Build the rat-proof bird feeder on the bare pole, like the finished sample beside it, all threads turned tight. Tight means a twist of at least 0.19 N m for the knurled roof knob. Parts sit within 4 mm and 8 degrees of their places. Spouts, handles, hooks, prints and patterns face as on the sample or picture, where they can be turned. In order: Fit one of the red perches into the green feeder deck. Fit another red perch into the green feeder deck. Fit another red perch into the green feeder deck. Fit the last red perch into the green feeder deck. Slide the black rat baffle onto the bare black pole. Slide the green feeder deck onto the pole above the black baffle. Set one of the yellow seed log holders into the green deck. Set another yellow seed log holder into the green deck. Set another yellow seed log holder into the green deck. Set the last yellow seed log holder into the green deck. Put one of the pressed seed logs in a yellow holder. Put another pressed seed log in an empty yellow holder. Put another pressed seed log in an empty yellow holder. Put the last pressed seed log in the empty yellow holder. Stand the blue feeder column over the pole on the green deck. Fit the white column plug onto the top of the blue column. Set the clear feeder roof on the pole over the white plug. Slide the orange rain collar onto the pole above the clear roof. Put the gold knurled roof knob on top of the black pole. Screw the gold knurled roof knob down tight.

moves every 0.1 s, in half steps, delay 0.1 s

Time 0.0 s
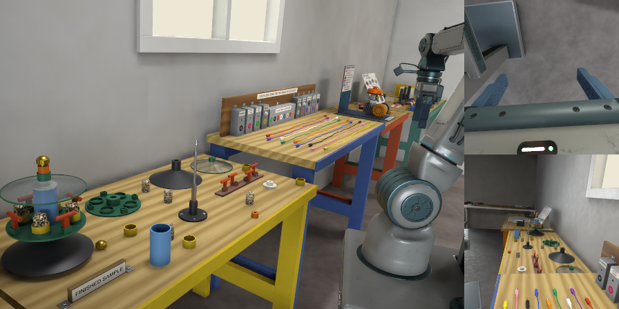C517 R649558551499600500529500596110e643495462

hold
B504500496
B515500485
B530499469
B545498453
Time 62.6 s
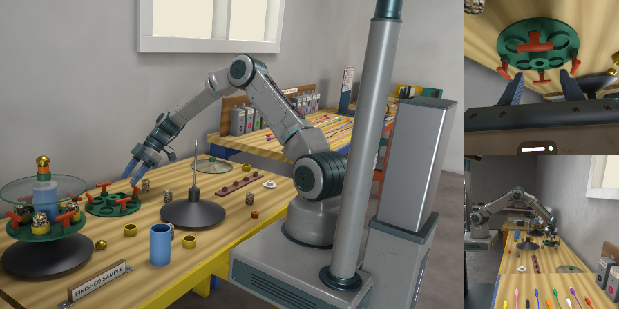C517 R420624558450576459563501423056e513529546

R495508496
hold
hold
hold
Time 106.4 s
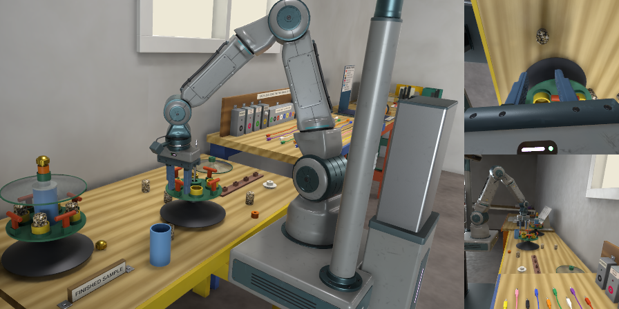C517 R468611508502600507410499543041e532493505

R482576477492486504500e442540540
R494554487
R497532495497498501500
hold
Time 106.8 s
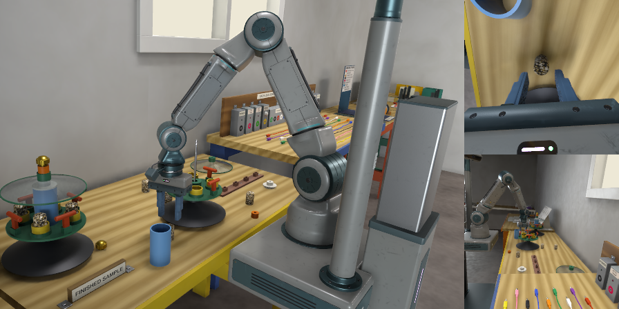C517 R464627502499600501406499533041e519501513

R499502502
hold
hold
R500514500
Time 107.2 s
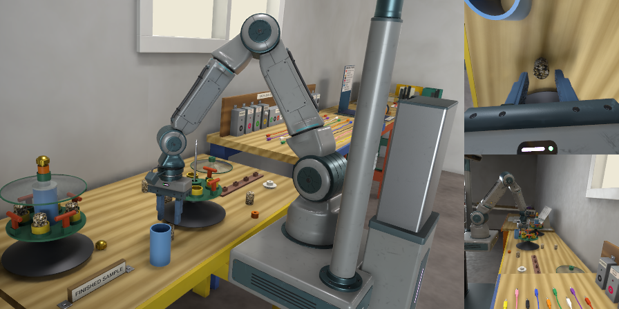C517 R464629502499600500406499533041e518502514

R500530500
R500538500
R500532500
R502520501
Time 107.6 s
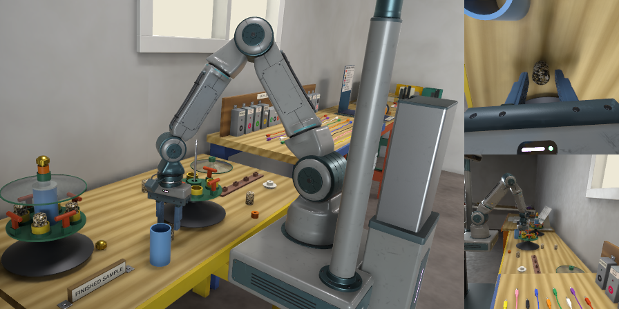C517 R464635502499600500406499533041e515504515

R500512500
hold
R500502500
hold
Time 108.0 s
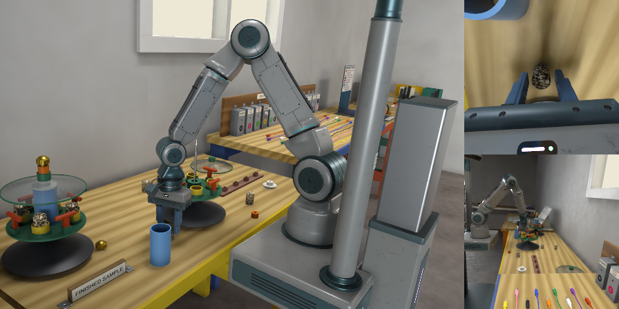C517 R464637502499600500406499533041e512506515

R502500501500500500483
hold
hold
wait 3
R500484500
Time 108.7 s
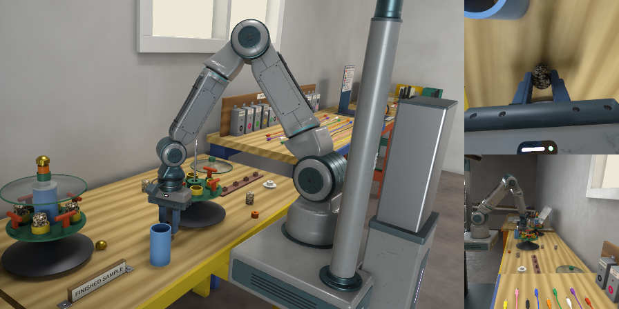C517 R464637502499600500406499533027e512506515

R502464501
R511430506
R525406513
R547394522
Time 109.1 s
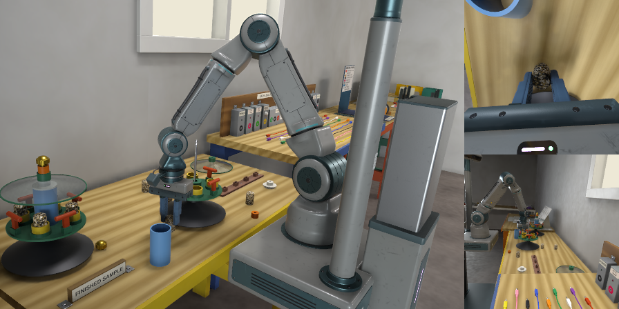C517 R465630502499600500406499533027e518502514

R565396532
R569406546
R561416558
R539438572
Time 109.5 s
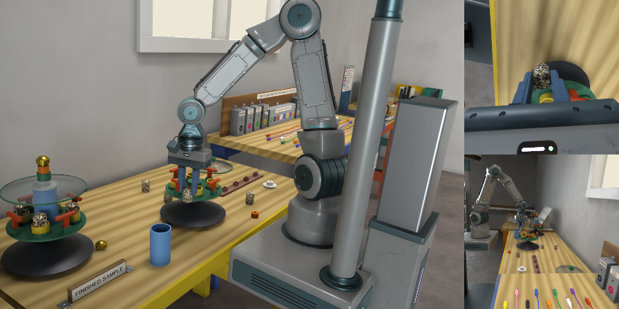C517 R477608510499600501406498533027e540491505

R516460579
R501488572
R496510556
R498522531
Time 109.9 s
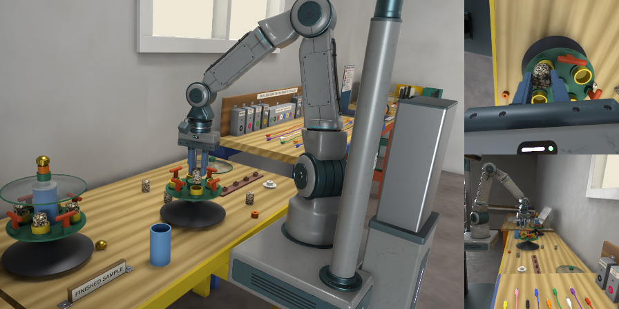C517 R481601524499600500406499533027e548488501

R497524514
R499516502
hold
hold
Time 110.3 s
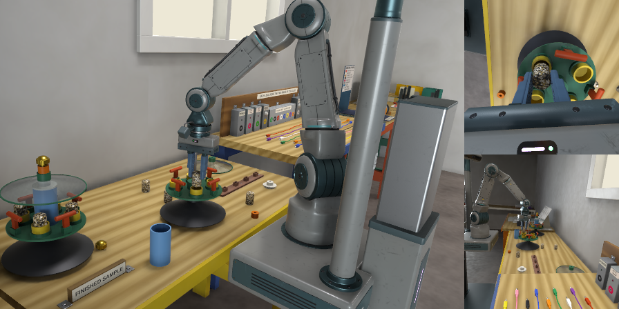C517 R480605527499600500406499533027e546490507

hold
R500502500
R500504500
R500508500
R500510500500498500500
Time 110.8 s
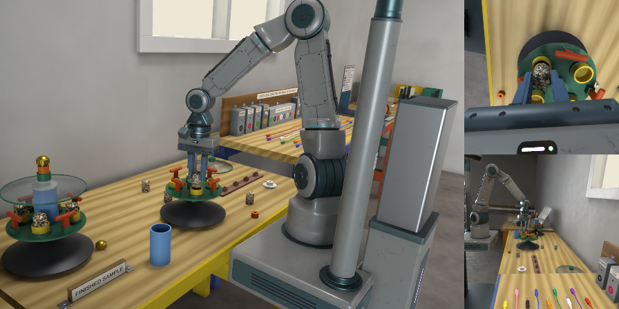C517 R480605527499600500406499533027e545490507

R500512500
R500512500
R500512500
R500512500
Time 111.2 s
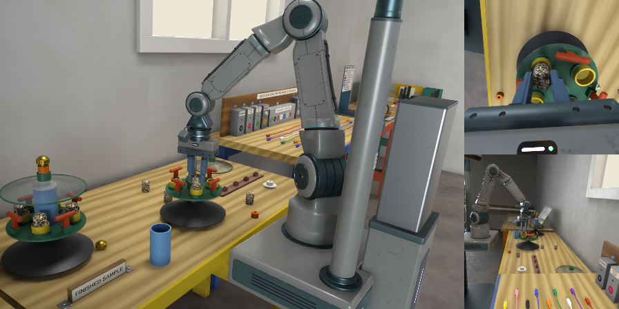C517 R480608527499600500405499533027e544491508

R500512500
R500512500
R502512501
R502512501
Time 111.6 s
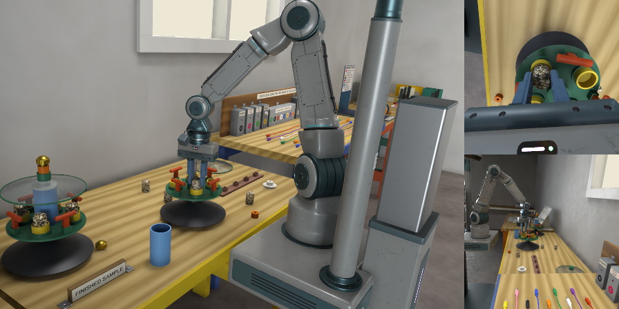C517 R480610527499600500405499533027e543492510

R500508500
hold
hold
hold
R500500500500500500508
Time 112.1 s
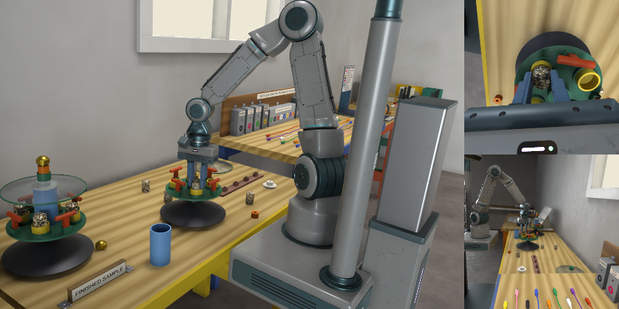C517 R480612527499600500405499533027e542492511

hold
hold
hold
R500496500
R500480500
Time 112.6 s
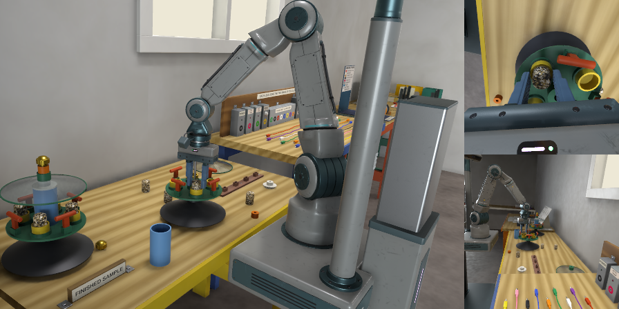C517 R480612527499600500405499533035e542492511

R496462501
R485440506
R468430515500500500507
R438436528
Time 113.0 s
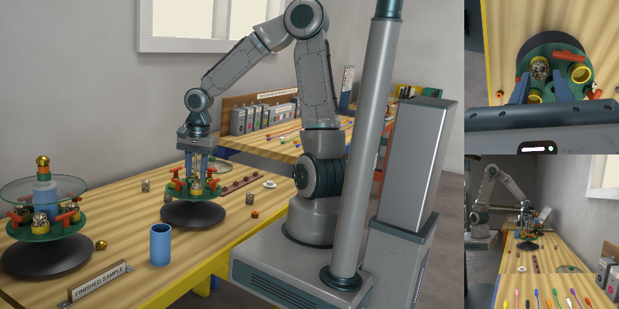C517 R479605527499600501405499533035e545491507

R413456541
R396484558500500500500
R396504571
R405526582
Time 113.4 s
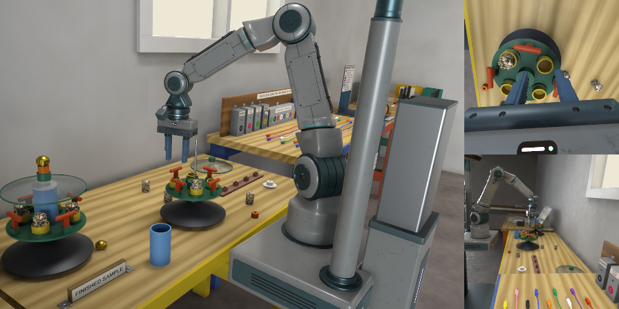C517 R461595536499600500405499532042e539494515

R417542592
R429554599
R441560603
R447564603
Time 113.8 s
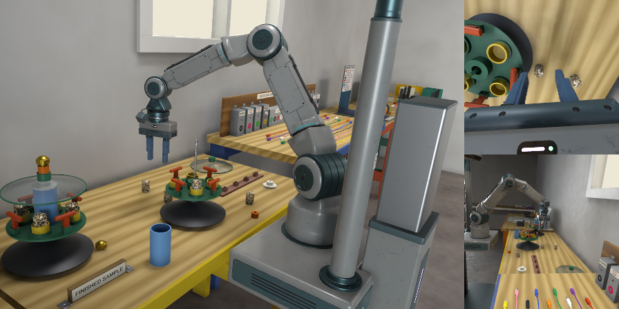C517 R445603555500600500405500533042e525508531

R451568604
R452570600
R457572591
R465566575
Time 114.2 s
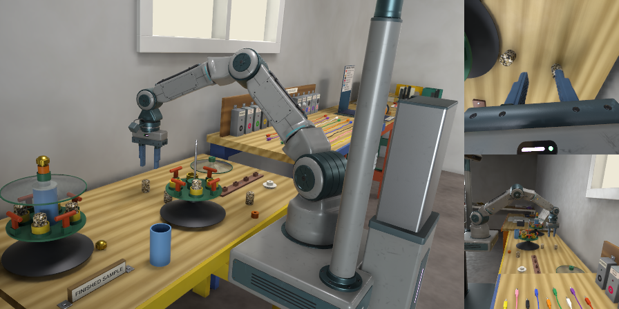C517 R436615572500600500405500532042e514525543

R475558555
R487542532
R496528513
R499514502
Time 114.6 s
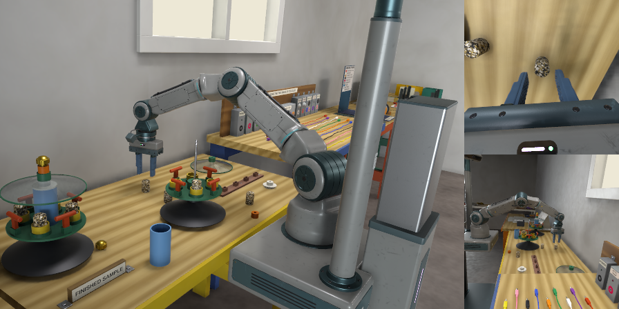C517 R431627584499600501405499532042e507539549

hold
R500500500
hold
hold
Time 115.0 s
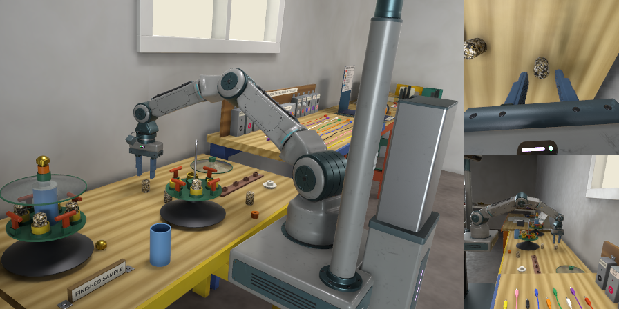C517 R431628584499600501405499532042e507540549

R500510500500502500500
R500524500
R500536500
R500534500e497520509
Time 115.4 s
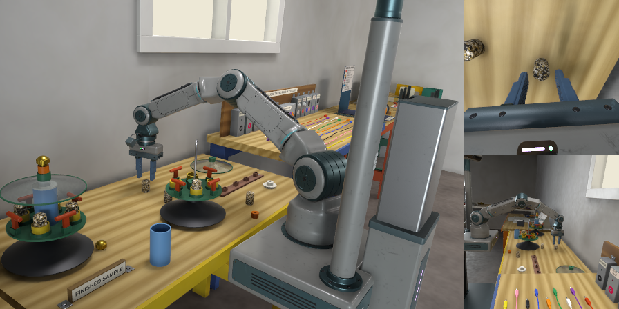C517 R431631584499600501406499533042e506541549

R500526500e499516508
R500516500e500510506
hold
hold
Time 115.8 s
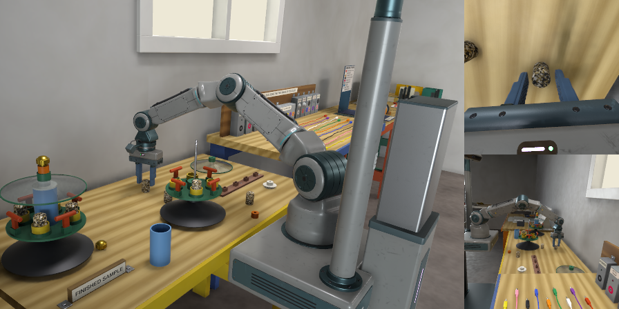C517 R431636584499600501406499533042e506544551

R500500500500500500482
hold
hold
hold
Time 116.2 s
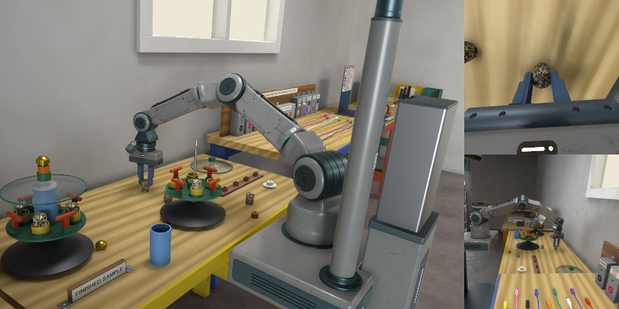C517 R431636584499600501406499533027e506544551

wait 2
R502482501
R507462498
R526434492
R552418482
R582410475
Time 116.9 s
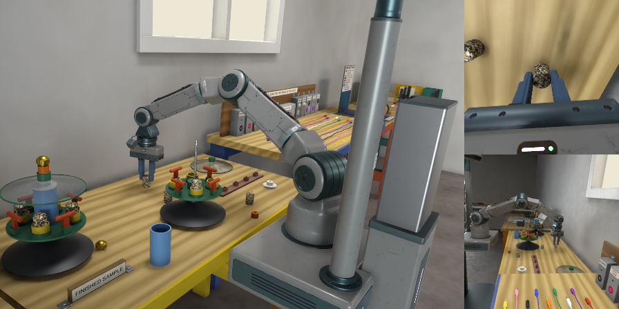C517 R432632584499600501406499533027e508539550

R601416468
R609426463
R611432457
R607436449
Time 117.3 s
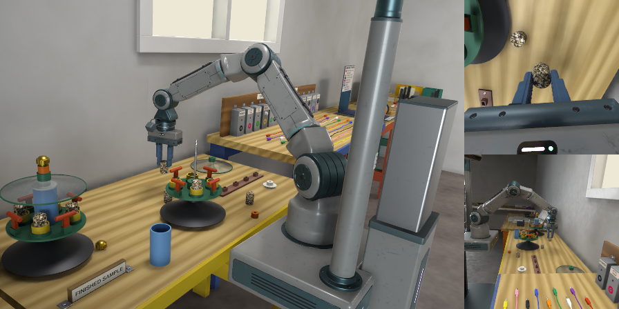C517 R451613578499600501406498533027e525518544

R599440442
R578452431
R554466427
R529490432
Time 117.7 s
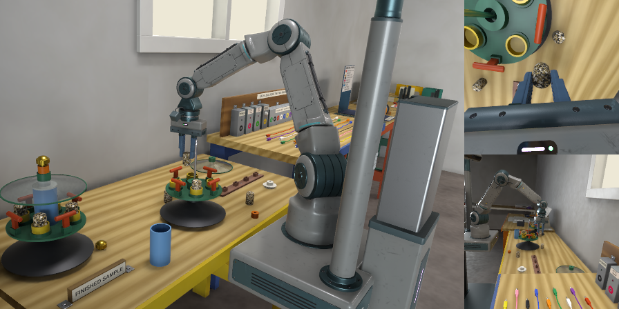C517 R470602567499600501406498533027e540502531

R516510446
R507524466
R503526484
hold
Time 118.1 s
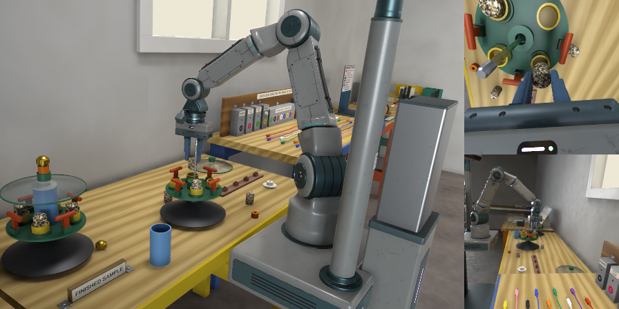C517 R474602556499600501406499533027e543497524

R500506500
hold
hold
R499502502
R501504503
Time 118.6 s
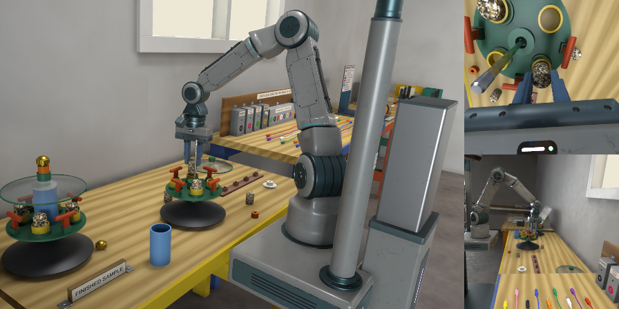C517 R475604555499600501406499533027e543498525

R501508503
R501510503
R500512500
R500512500
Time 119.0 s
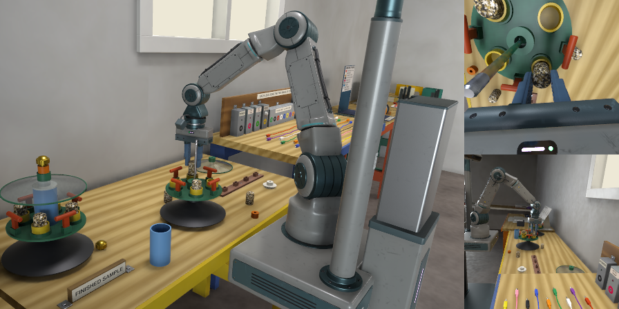C517 R475606556499600501406499533027e542498526

R500512500
R500512500
R500512500
R500512500
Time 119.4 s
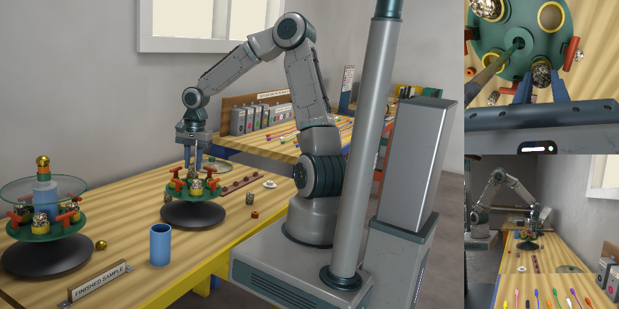C517 R475609556499600501406499533027e541499527

R500512500
R500512500
R500510500
hold
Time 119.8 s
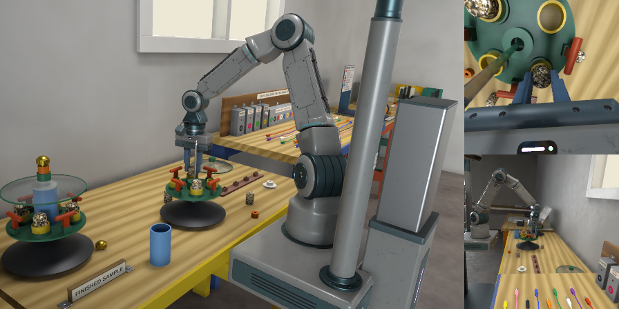C517 R475611556499600501406499533027e541500528

hold
hold
hold
R500500500500500500510
R500500500500500500508
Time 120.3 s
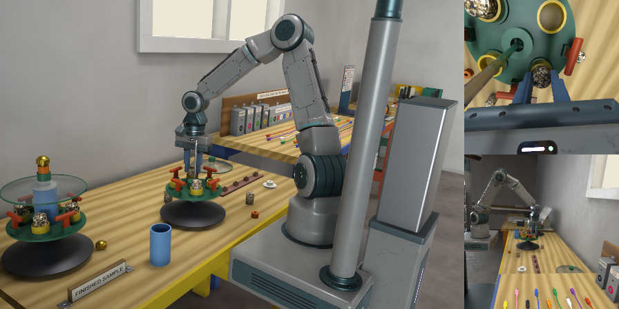C517 R475611556499600501406499533027e540500528

hold
hold
R500492500
R500478500
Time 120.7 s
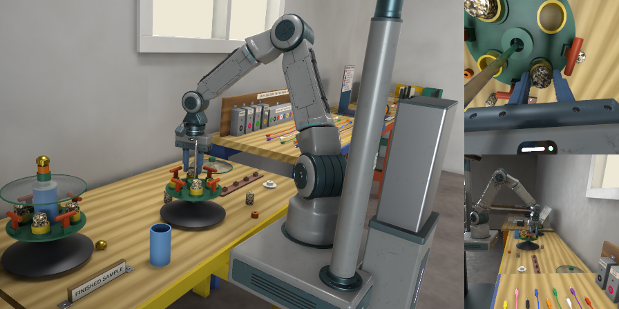C517 R475611556499600501406499533035e540500528

R506462506
R518454516
R541458535500500500507
R566470554
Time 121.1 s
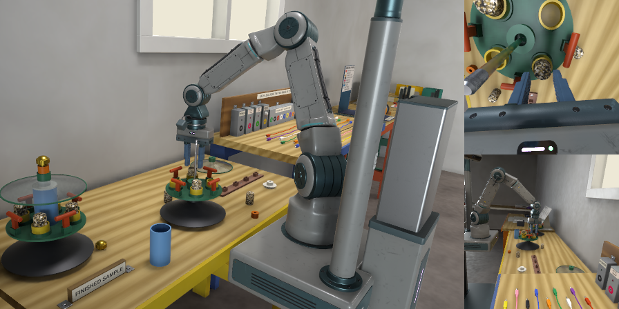C517 R475606556499600501406499533035e543498526

R591492562
R606516556
R613540542
R614558525e544502508
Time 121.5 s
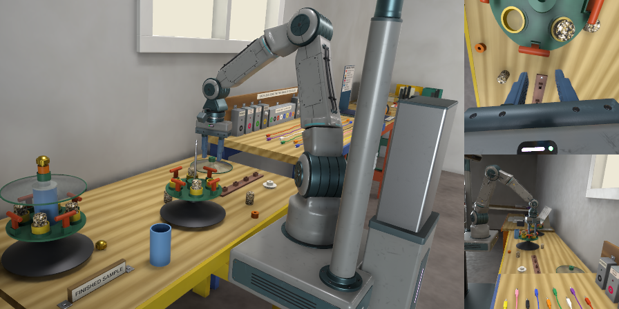C517 R492603568499600501406499533042e552496524

R611570514e539506515
R605576507e535510520
R589574504e527514526
R569570502
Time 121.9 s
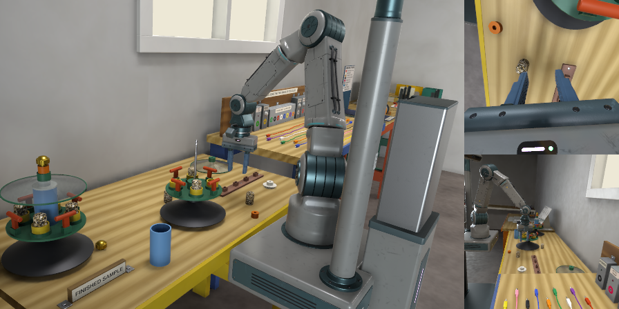C517 R515616572499600501406499533042e560496526

R544556502
R523542499
R508524501
hold
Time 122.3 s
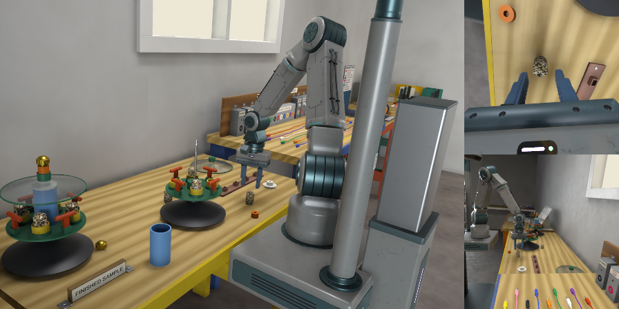C517 R525628573499600501406499533042e562500532

R500502500
hold
hold
R499514502
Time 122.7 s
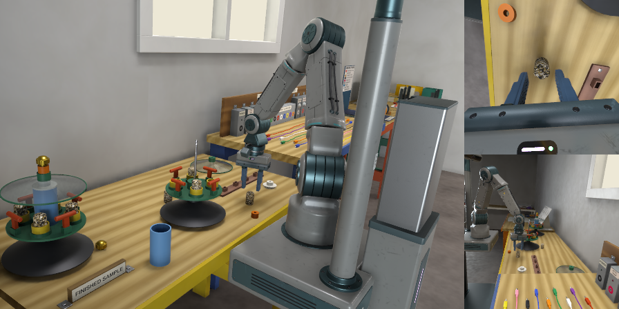C517 R525629572500600501406499533042e562500533

R499528502
R497536501
R500532500
R500522500
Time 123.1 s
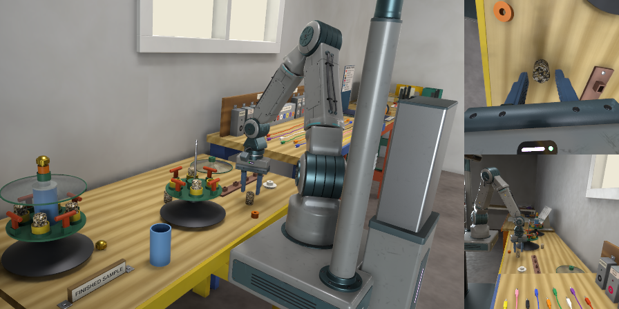C517 R525634573500600501406499533042e561503536

R502512501
R500504500
hold
hold
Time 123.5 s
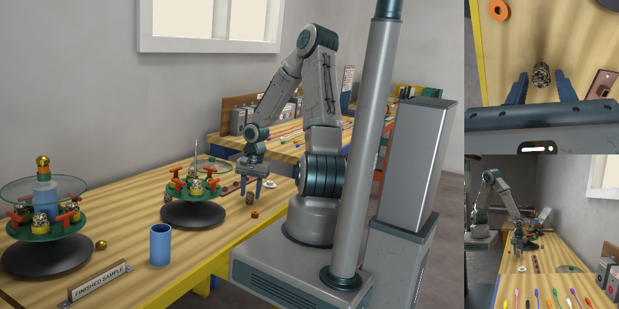C517 R525637573500600501406499533042e560504539

R500500500501500498482
hold
R500500500500500500500
hold
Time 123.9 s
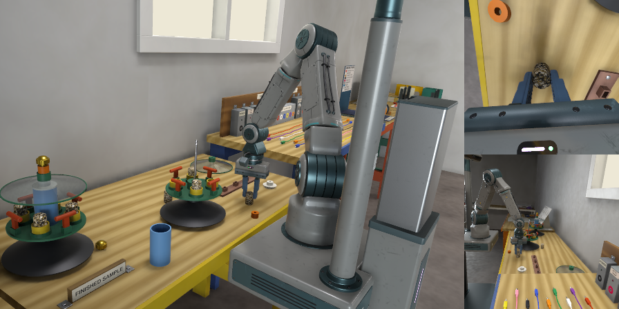C517 R525637573500600501406500533027e559504539

hold
hold
R498482499
R497460497
R487426481500504500500
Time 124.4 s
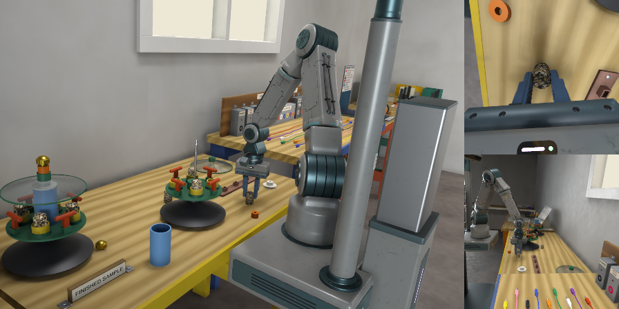C517 R525637573500600501406500533027e560504538

R475404460500510500500
R459398438500522500500
R448406422500532500500
R435418417500542500500
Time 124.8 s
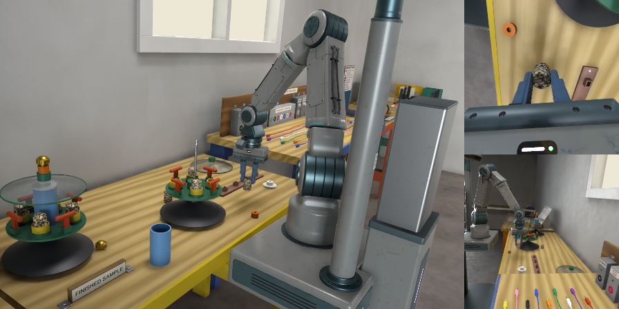C517 R521619566500600502408499540027e560494522

R424426418500546500500
R411438431498544499500
R404454447498538499500
R415480465497528501500
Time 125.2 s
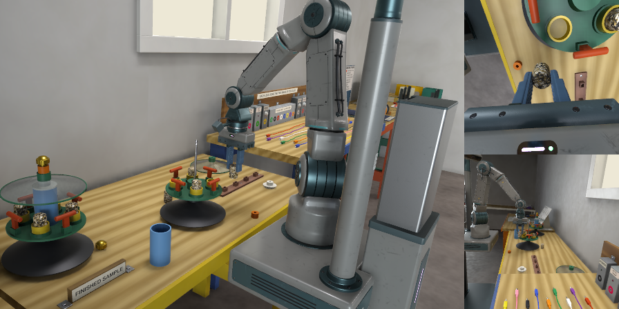C517 R506604550500600502424499565027e555488503

R434504478499518502500
R461520489499510502500
R482524496
R496518499500502500500
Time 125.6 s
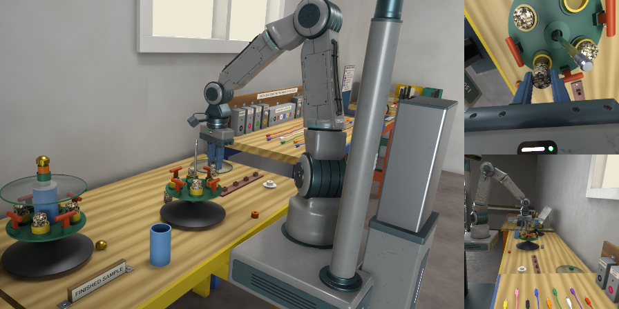C517 R492602544500600501434499575027e551490507

hold
hold
hold
hold
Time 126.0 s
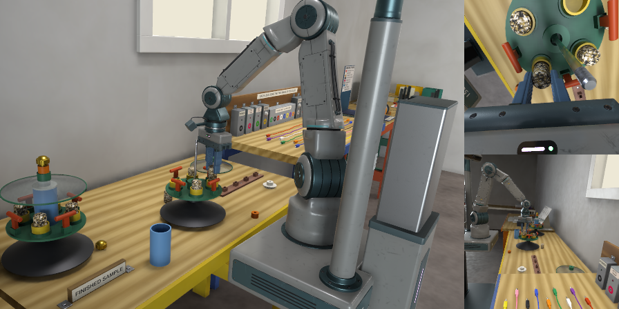C517 R491605544500600501435499576027e550490509

hold
R501502503
R501504503
R501508503
R502510501
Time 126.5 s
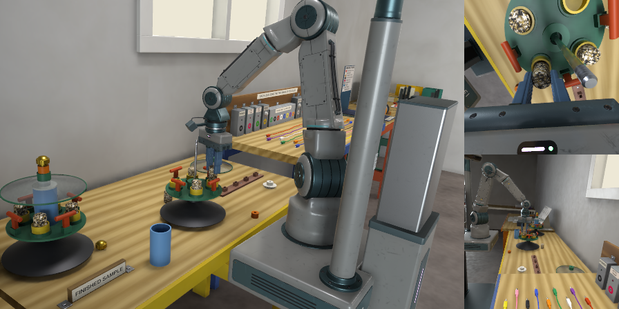C517 R492605544500600501435499576027e550490509

R502512501
R500512500
R500512500
R500512500
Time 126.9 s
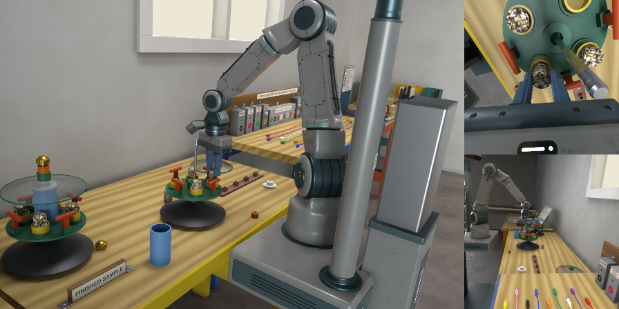C517 R492608544500600501435499576027e549491511

R500512500
R500512500
R500512500
R501512498
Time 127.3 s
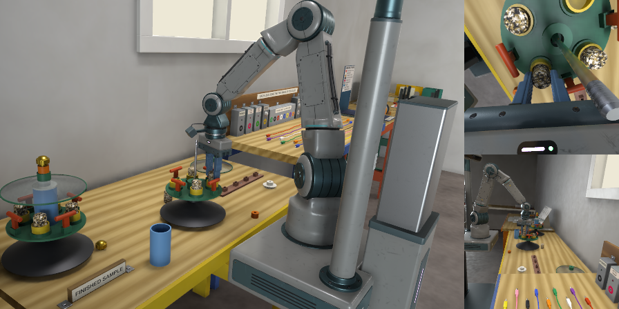C517 R492610544500600501435499576027e549492512

R500508500
R500504500
hold
hold
R500500500500500500508
